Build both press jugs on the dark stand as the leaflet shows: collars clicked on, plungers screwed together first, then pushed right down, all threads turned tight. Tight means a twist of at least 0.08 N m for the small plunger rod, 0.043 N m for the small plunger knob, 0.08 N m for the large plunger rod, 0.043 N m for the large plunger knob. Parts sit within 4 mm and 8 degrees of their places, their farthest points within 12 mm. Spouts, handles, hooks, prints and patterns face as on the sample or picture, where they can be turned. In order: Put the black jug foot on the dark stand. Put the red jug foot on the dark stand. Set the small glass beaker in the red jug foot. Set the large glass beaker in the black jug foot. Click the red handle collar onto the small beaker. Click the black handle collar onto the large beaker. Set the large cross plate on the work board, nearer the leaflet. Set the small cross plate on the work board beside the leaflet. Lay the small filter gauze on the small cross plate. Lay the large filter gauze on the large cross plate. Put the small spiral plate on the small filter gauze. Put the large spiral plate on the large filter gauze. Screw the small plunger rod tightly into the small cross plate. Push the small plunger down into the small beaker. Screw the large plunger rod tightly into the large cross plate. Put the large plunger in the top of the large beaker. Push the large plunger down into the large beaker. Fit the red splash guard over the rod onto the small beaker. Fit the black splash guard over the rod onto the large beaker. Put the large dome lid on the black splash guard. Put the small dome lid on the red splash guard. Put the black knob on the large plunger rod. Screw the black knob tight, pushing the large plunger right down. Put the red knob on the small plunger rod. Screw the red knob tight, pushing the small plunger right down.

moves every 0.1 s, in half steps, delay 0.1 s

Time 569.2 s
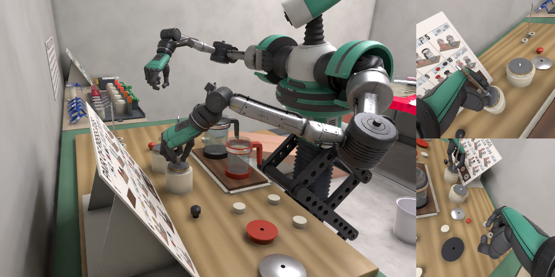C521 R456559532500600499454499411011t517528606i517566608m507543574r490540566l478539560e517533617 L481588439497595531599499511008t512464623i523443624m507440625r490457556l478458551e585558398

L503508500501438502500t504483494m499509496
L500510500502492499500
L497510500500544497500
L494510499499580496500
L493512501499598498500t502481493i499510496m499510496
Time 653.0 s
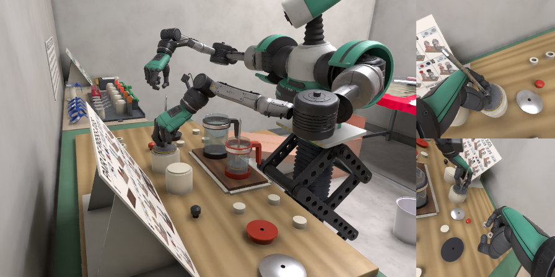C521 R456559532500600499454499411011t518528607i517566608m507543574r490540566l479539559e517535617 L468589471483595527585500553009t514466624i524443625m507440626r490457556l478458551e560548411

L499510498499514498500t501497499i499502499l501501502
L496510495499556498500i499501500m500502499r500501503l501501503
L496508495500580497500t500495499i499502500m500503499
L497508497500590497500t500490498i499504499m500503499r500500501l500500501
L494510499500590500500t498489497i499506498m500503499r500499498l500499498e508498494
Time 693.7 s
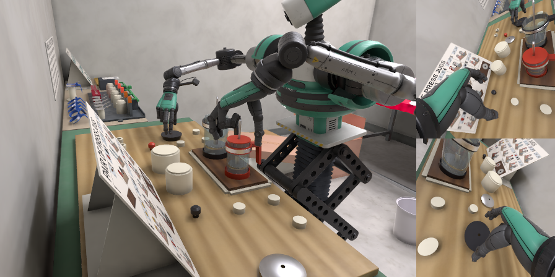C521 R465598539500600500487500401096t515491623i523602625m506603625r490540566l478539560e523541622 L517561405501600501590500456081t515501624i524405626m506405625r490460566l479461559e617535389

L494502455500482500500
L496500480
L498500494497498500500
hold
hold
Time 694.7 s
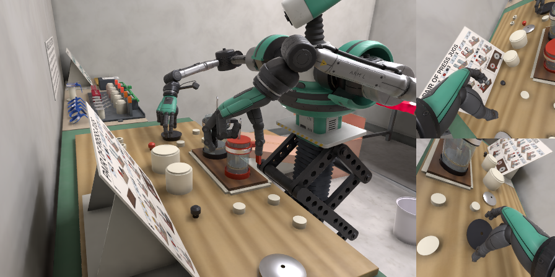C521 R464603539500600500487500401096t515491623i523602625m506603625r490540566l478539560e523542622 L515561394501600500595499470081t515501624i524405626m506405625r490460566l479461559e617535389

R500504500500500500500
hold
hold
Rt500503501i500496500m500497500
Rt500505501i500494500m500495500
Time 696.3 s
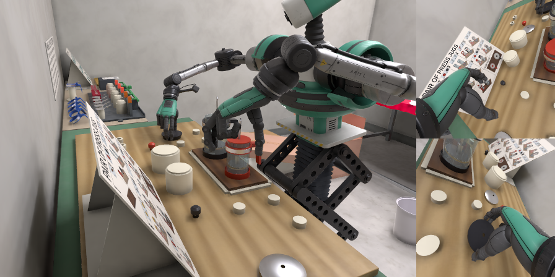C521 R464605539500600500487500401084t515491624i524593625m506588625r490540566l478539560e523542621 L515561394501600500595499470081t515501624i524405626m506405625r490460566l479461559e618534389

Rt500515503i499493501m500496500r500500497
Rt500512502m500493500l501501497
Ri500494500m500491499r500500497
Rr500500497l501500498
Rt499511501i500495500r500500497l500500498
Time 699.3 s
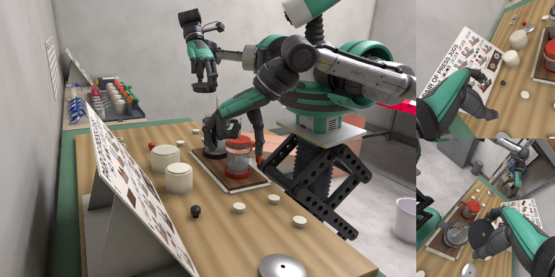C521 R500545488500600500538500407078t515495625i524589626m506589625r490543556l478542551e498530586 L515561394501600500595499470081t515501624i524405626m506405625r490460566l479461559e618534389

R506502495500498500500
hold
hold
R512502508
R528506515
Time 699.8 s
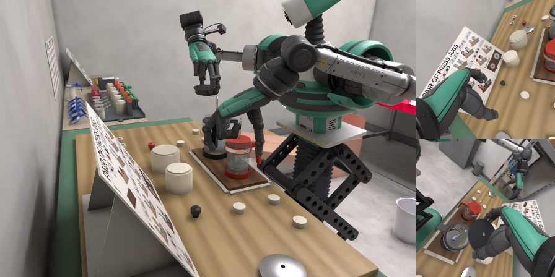C521 R501546487500600500539500408078t516495624i523589625m506589626r490543556l478542551e498531584 L515561394501600500595499470081t515501624i524405626m506405625r490460566l479461559e618534389

R541512521497500500500
R542514522
R527518514
R509520505
R500522500
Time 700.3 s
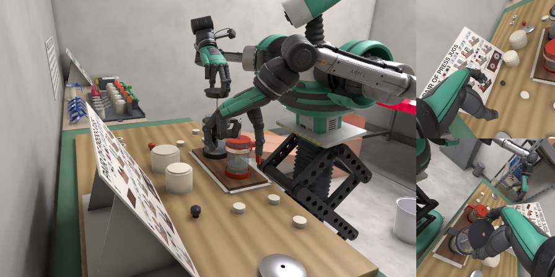C521 R509550491500600499538499408078t516495624i523589625m506589626r490543556l478542551e500533590 L515561395501600500595499470081t515501624i524405626m506405625r490460566l479461559e618534389

R500522500
R500520500
R501516502
R500508500
R500502500
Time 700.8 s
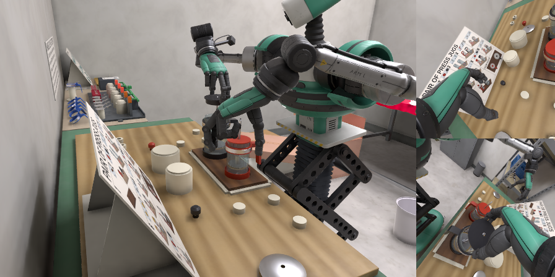C521 R509556491500600499539499408078t516495624i523589625m506589626r490543556l478542551e500536591 L515561394501600500595499470081t515501624i524405626m506405625r490460566l479461559e618534389

Rt499511502
hold
hold
hold
R500516500e502498506
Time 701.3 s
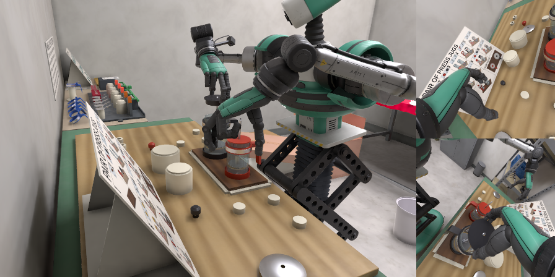C521 R509556491500600499539499408079t515495625i523588625m506589626r490543556l478542551e500536591 L515561394501600500595499470081t515501624i524405626m506405625r490460566l479461559e618534389

R500532500
R500544500
R502548499
R500544500
R500532500
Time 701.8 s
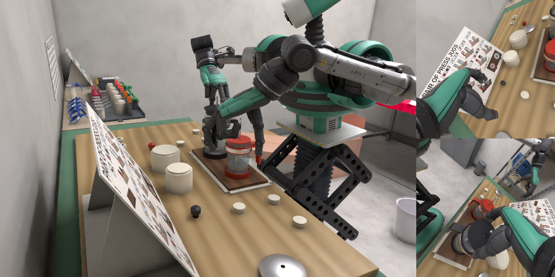C521 R509566491500600499539499408079t515495625i523588625m506589626r490543556l478542551e501538593 L515561394501600500595499470081t515501624i524405626m506405625r490460566l479461559e618534389

R501526502
R503522500
R500514500
R500504500
hold
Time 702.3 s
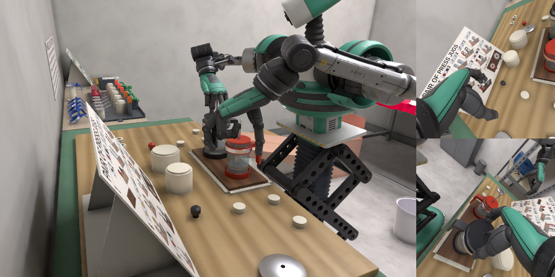C521 R509571491500600499539499408079t515495625i523588625m506589626r490543556l478542551e501541594 L515561394501600500595499470081t515501624i524405626m506405625r490460566l479461559e618534389

hold
Rt500506501i500498500m500496500
Rt501500500i500499500m500499500
Rt500499500i500501500m500501500
Rt500499500i500502500m500502500
Rt500499500i500503500m500503500
Rt500498500i500503500m500503500
Rt500495499i500511500m500511500r500498504l501498502
Rm500511500r500499504l501497503
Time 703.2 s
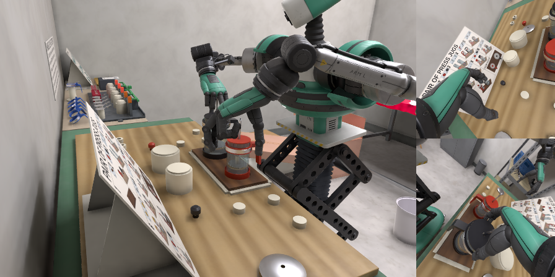C521 R509571491500600499539499408085t515492624i524592625m506592626r490543556l478542551e501541594 L515561394501600500595499470081t515501624i524405626m506405625r490460566l479461559e618534389

Rt500498500i500508500r500498507l500498505
Rt500501501l500499504
Rt500502501r500500504
Rr500500502l501500502
Rr500500502
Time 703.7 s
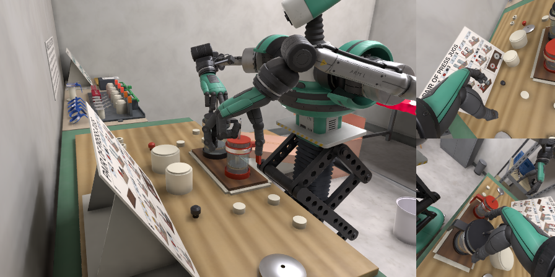C521 R509571491500600499539499408096t515489623i524601626m506603626r490541563l478539557e501541594 L515561394501600500595499470081t515501624i524405626m506405625r490460566l479461559e618534389

Rl501500502
Rr500500502l500500502
R500490500 L503504495t500506500i500494500m500494500
R500474500 L508514488500502500500t500509499i500491499m500491500
R500456500 L516528476500508500500t500507499
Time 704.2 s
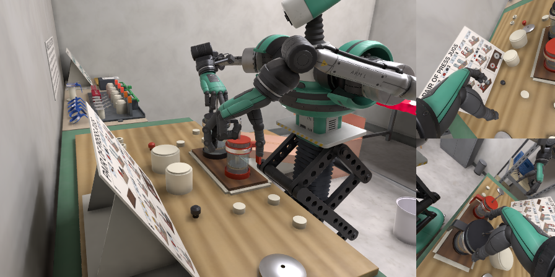C521 R509570491500600499539499408096t515491624i524601626m506603626r490541566l478539559e501541594 L515562394501600500595499470088t515505625i524401626m506402626r490460566l479461559e618534389

R500440500 L526544463500512500500
R500430500e494470490 L533556449500514500500i500499500
R499428498e493466485 L536564444501516502500
R486440509500506500500 L538566440500518500500
R462464529502518499500 L538568440500518500500
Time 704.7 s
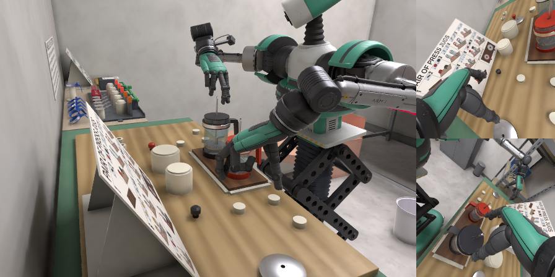C521 R509553491500600499538499408096t515491624i524601626m506603626r490541566l478539560e500535591 L523576382500600501591500458096t515510624i524396625m507396625r490460566l479461559e623535390

R437488550502530499500 L538568442500518500500
R424506561500536500500 L538568442500516500500
R417514566500538500500 L536564444500516500500
R415516566501540502500 L534560448499516498500
R416518565501540502500e534494547 L527550457499514498500
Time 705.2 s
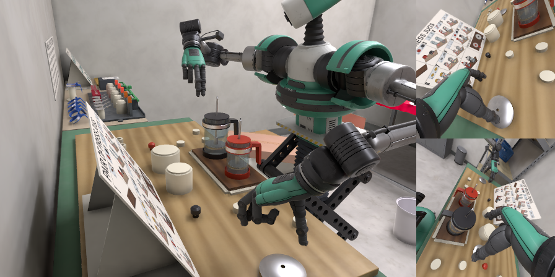C521 R491552505501600499510499400096t515491624i524601626m506603626r490541566l478539560e506534603 L533594366500600501583500445096t515510624i524396625m506396625r490460566l479461559e624538390

R416518565501540502500 L518536469500510500500
R416516568501540502500 L511520483
R416518568500540500500 L506508495
R420516564500538500500 L502500499
R428514557501536502500
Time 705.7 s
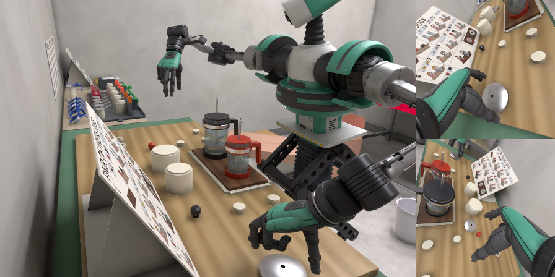C521 R468557523500600499473499404096t515491624i524601626m506603626r490541566l478539560e514534614 L537601360501600501580500440096t515510624i524396625m506396625r490460566l479461559e621541390

R442512546501530502500
R457508533501520502500
R474504519501512502500
hold
hold
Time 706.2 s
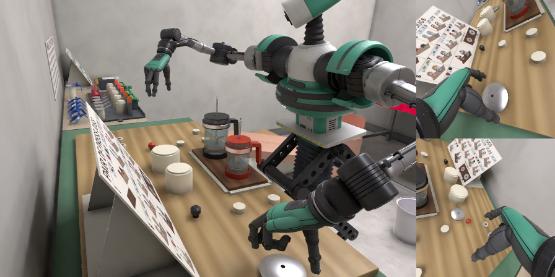C521 R456559532500600499454499411096t515491624i524601626m506603626r490541566l478539560e517535616 L537601360501600501580500440096t515510624i524396625m506396625r490460566l479461559e621541390

hold
hold
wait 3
L500512500
L500524500
L500530500
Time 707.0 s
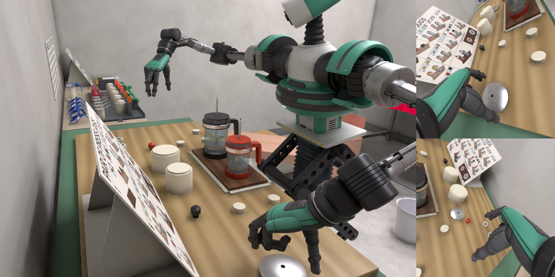C521 R456559532499600500454499411096t515491624i524601626m506603626r490541566l478539560e517535616 L537601360501600501580500440096t515510624i524396625m506396625r490460566l479461559e621541390

L500530500
L500528500
L500524500
L500514500
hold
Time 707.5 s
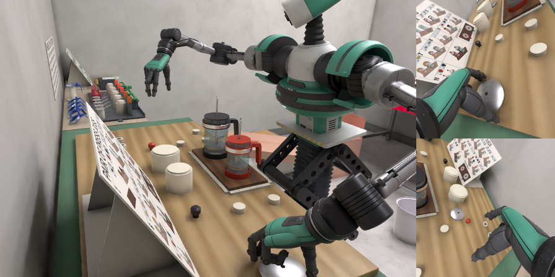C521 R456559532500600500454499411096t515491624i524601626m506603626r490541566l478539560e517535616 L537609360501600501580500440096t515510624i524396625m506396625r490460566l479461559e619543390

L500500500499502498500
hold
hold
Lt500495501i500505501m500503500
Lt500492501i500507501m500505500
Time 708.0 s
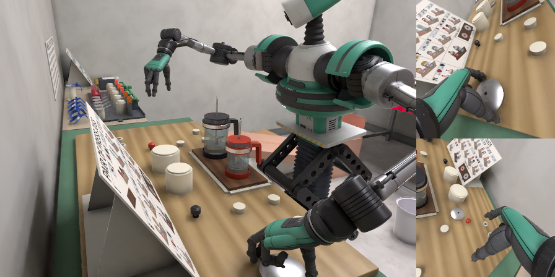C521 R456559532500600500454499411096t515491624i524601626m506603626r490541566l478539560e517535616 L537610360501600501580500439096t515509624i524397625m506397625r490460566l479461559e619543390

Li500506500
Lt500496500i500504500m500506500
Lt500501500i500503500m500506501
Li500505500
Li500499500m500506500
Li500498500m500505500
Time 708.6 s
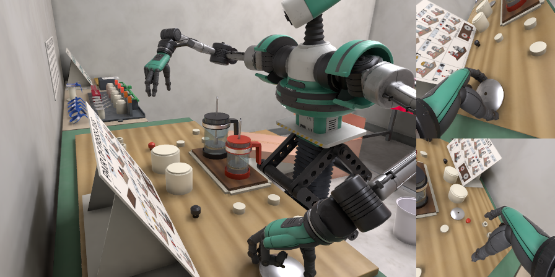C521 R456559532500600500454499411096t515491624i524601626m506603626r490541566l478539560e517535616 L536609360501600501579500439086t515504625i524406626m506401625r490460566l479461559e619543390

R502498499 L502502499m500505500
Lm500506500
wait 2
R500500500 Lt500499500m500501500
Lt500494501i500503500m500503500r500500499l500500499
Lt500489502i499505501m500506501r500500497l500500497
Lt500488502i499505501m500507501
Lt500490501i500505501m500508500r500500497
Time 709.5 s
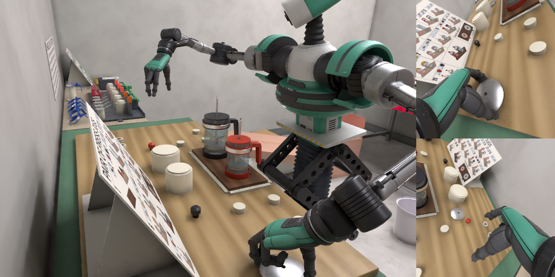C521 R456559532499600500454499411096t515491624i524601626m506603626r490541566l478539560e517535616 L537610360501600501579500439082t515502625i524405626m506405625r490460565l479461558e619543390

Lr500500497l501499498
Ll501499498
Lr500500497l501499498
Ll500500498
L500498500r500499497l500500498
L500484500
L501464502r500499498l500499498
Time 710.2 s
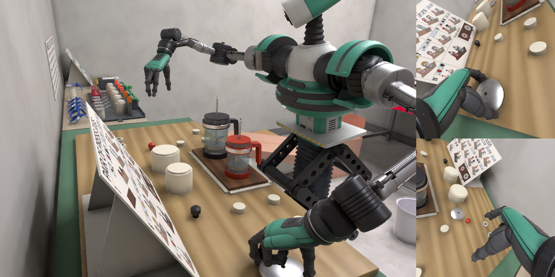C521 R456559532500600500454499411096t515491624i524601626m506603626r490541566l478539560e517535616 L537609360501600501579500439081t515502625i524406626m506406625r490460559l479460553e619543390

L499436514500504500500
L495416528500510500500
L491404542500514500500r499499499l500499499
L490402553500518500500
L491402555500520500500
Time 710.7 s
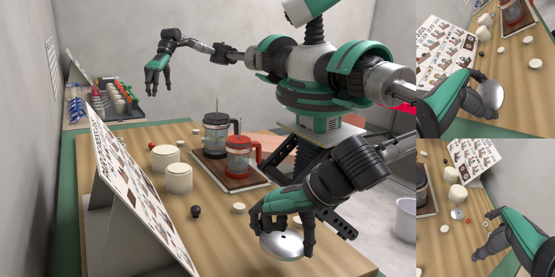C521 R456559532500600500454500411096t515491624i524601626m506603626r490541566l478539560e517535616 L536592365501600500576499435081t515502625i524406626m506406625r490459557l478458551e622539390

L490402553500520500500e493480498
L488402554502520499500
L489400556502520499500
L489402556502520499500
L488404557501520502500
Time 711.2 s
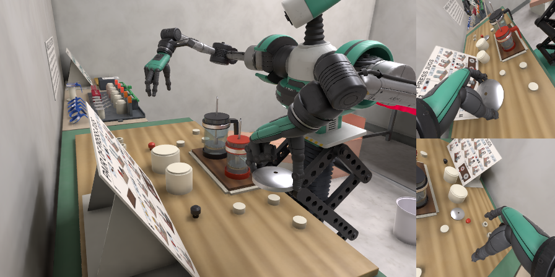C521 R456559532500600500454500411096t515491624i524601626m506603626r490541566l478539560e517535616 L533566380501600500562499422081t515502625i524406626m506406625r490458556l478458551e619535390

L486412567501522502500
L485424578500522500500
L482442591500522500500e460482499
L478462599502522499500
L476480606502522499500
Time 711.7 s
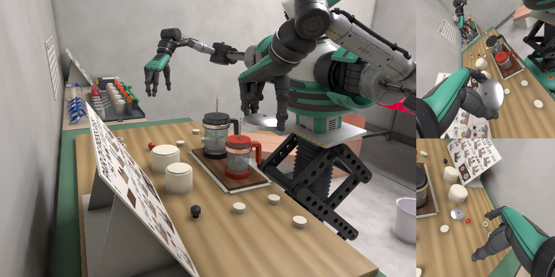C521 R456559532499600500454500411096t515491624i524601626m506603626r490541566l478539560e517535616 L528545399500600499546499411081t515502625i524406626m506406625r490458556l478458551e610531389

L476492609500520500500
L477500610501520502500
L477500610501520502500
L477500610500520500500e446496511
L476500609500520500500e442492515
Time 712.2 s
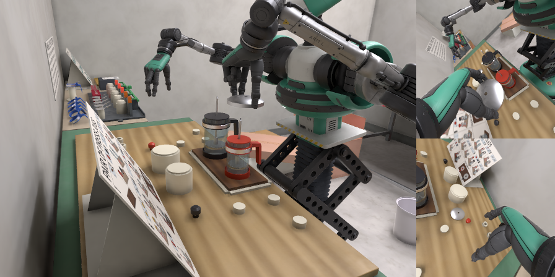C521 R456559532499600500454500411096t515491624i524601626m506603626r490541566l478539560e517535616 L522542428500600499528499404081t515502625i524406626m506406625r490458556l478458551e598531390

L476500609503520500500e436494520
L476502609503520500500e434496524
L477506610501520502500e431494529
L477512610500520500500e432494534
L478516607500518500500e425502542
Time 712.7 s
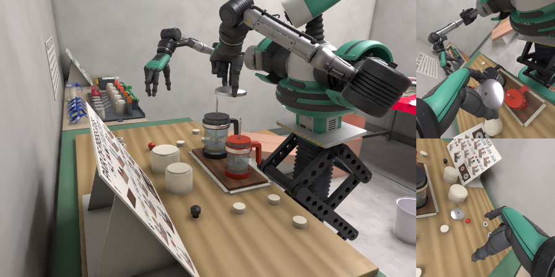C521 R456559532499600500454500411096t515491624i524601626m506603626r490541566l478539560e517535616 L516543457500600500509500400081t515502625i524406626m506406625r490458556l478458551e580529396

L476518606501518502500e429502546
L478522602503518500500e435500550
L482518593500518500500
L487516571500514500500
L490510547501508502500
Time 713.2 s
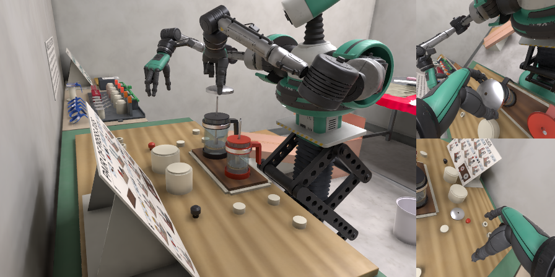C521 R456559532499600500454500411096t515491624i524601626m506603626r490541566l478539560e517534616 L510548485501600499492499400081t515502625i524406626m506406625r490458556l478458551e562528409

L495504522501504502500
hold
hold
hold
L500510500502500499500
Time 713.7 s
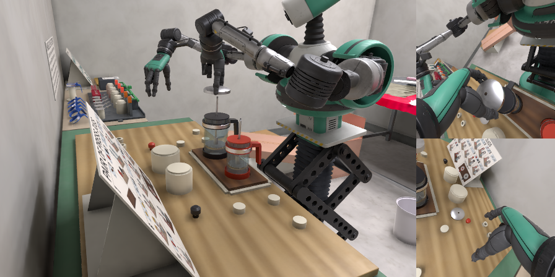C521 R456559532500600500454500411096t515491624i524601626m506603626r490541566l478539560e517534616 L509550491501600499487499401081t515502625i524406626m506406625r490458556l478458551e558529413

L500522500502500496500
L499526498502500496500
L499522498
L500520500
L501518502
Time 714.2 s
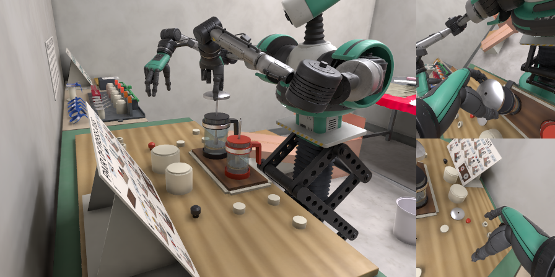C521 R456559532500600500454500411096t515491624i524601626m506603626r490541566l478539560e517534616 L508555491503600501487501401081t515502625i524406626m506406625r490458556l478458551e558532413

L501516502
L500514500
L500508500
hold
hold
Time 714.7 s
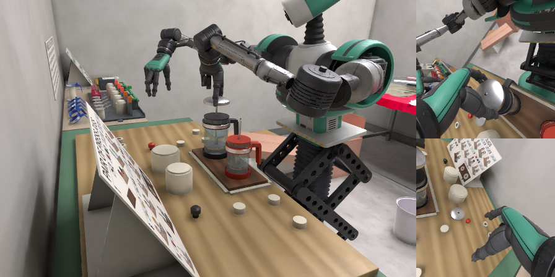C521 R456559532500600500454500411096t515491624i524601626m506603626r490541566l478539560e517534616 L509559492503600501487501401081t515502625i524406626m506406625r490458556l478458551e558534412

L502512499
L503526500e503504495
L503532500
L503530500
L503528500
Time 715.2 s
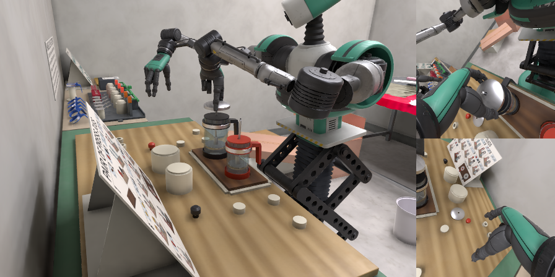C521 R456559532500600500454500411096t515491624i524601626m506603626r490541566l478539560e517535616 L509563492503600501487501401081t515502625i524406626m506406625r490458556l478458551e559535411

L501524502
L501520502
L500516500
L500510500
hold
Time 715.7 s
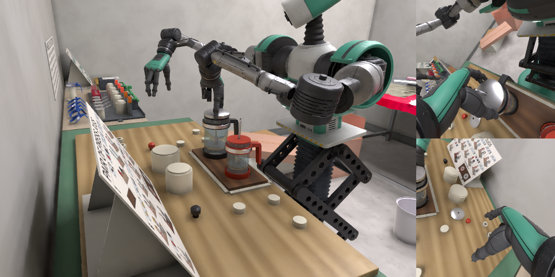C521 R456559532500600500454499411096t515491624i524601626m506603626r490541566l478539560e517535616 L509570492503600501487501401081t515502625i524406626m506406625r490458556l478458551e560539411

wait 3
Lt500495501i500502500m500503500
Lt499500500i500501500m500501500
Lt500501500i500499500m500499500
Lt500501500i500498500m500498500
Lt500502500i500497500m500497500
Lt500502500i500497500m500497500
Lt500505499i500495500m500492500r500500502l501502502
Li500495499r500502506l500501503
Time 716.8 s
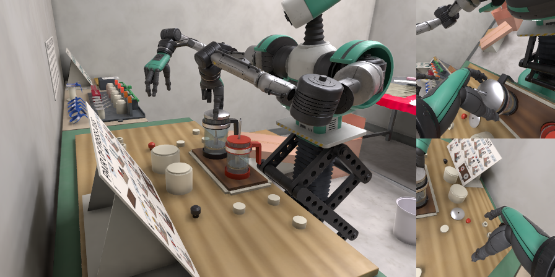C521 R456559532500600500454500411096t515491624i524601626m506603626r490541566l478539560e517535616 L509570492503600501487501401089t515506625i524402626m506402625r490458556l478458551e560539411

Li500496499l501502505
Lr500501503l500501503
Lr500500502
Li500496499r500500502l500500502
hold
Lr500500502
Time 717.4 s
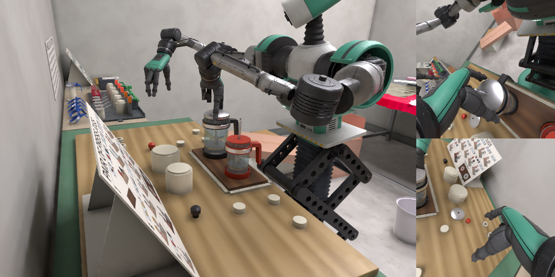C521 R456559532500600500454500411096t515491624i524601626m506603626r490541566l478539560e517535616 L509570492503600501487501401096t515510624i524400626m507396625r490460563l478460556e560539411

Lr500500502l500500502
R502504496500504500500t500506501i500498500m500496500 L502490499
R504512489500508500500i500498500 L502474499
R505524478500518500500t500506500i500499499m500496500 L500456500l501501501
R507538465500528500500m500496500 L500442500
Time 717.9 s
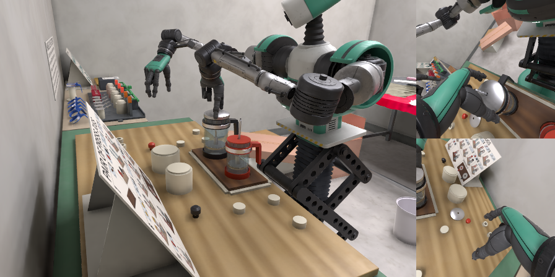C521 R456560531500600500451500413088t515495625i523596627m506600626r490541566l478539560e517535616 L509568492503600501487501401096t515510624i524397625m507396625r490460566l478460559e560538411

R510552453500536500500i500504498 L502432499e494464505
R512564443500544500500i501506498e479510478 L502428496499498498500e495460507
R513572437500550500500t500508501i500505499m500497500r500500499l501500499e472512466 L502436475499490498500e511468491
R513572434498554501500t499500500i501507498m500499500r500499500l501500500 L504450442500476500500e537480466
R514576433500554500500t500498500i500503498 L505462412501466502500e560486447
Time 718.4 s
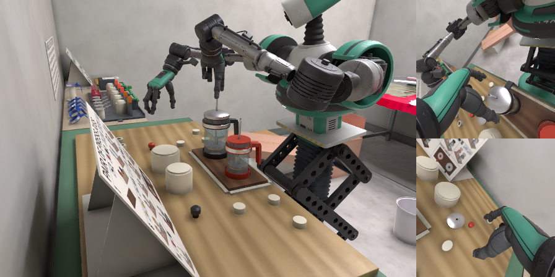C521 R459575519500600500424500435082t515499624i523596627m506596626r490541566l479539559e512537611 L509551490503600500490500400096t515510624i524397625m506396625r490460566l479461560e559530411

R514574433501554502500i500501499m500501500 L506468398501462502500
R512568440500550503500t500498500i500501499 L508474394500460500500
R510556450498542501500i500503498 L506482396497458500500
R508544462498534501500i501504498 L506490396498458501500
R507530474500524500500t500504501i500507499m500498500 L506494396500458500500
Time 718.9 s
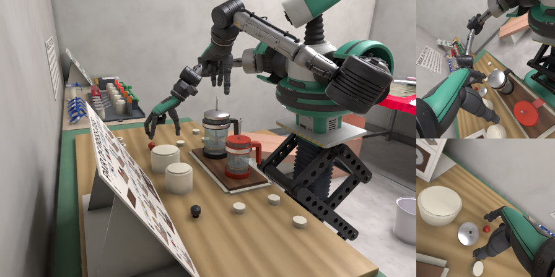C521 R462594502500600499403500475083t515498625i523595627m506596626r490540566l479539559e502546593 L511543464502600501525501403096t515510624i524397625m506396625r490460566l479461560e577528398

R506518485500514500500t500516501i500501500m500493500r500501498l500501498 L508498394500460500500e573498472
R502506493t501527500i500493501m500487499r500500497l500500497 L508498394498460501500
Rt501530498i499487503m500486499r500500497 L508500394498458501500
Rt500486499i500502498m500507500r500500502l500500502 L506504396497458500500
Ri501506497 L505510397499460498500
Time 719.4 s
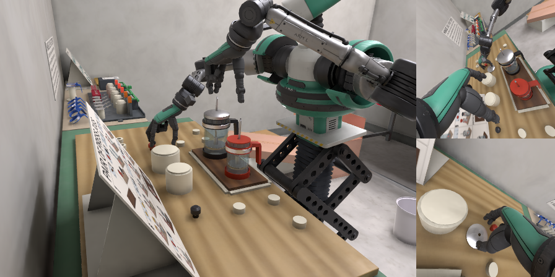C521 R463598498499600499401499487050t516522625i523591628m506584625r490540564l479539557e500549587 L512543435500600502560501420096t515510624i524397625m506396625r490460566l479461560e597529391

Rr500500502 L506522398499458498500
Ri501502499 L506538401498458501500
L504550408498458501500
L504556418499460498500
L504554427499464498500
